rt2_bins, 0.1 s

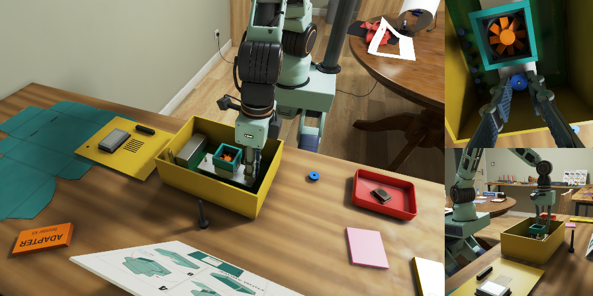R 504 -21 63, 0 0 -100, -100 5 0, 25. Base. Camera 905 57 545, -66 -25 -71, -32 95 -4

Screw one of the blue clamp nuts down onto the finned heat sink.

0 128 128 128 129 129 84 255 128 128 128
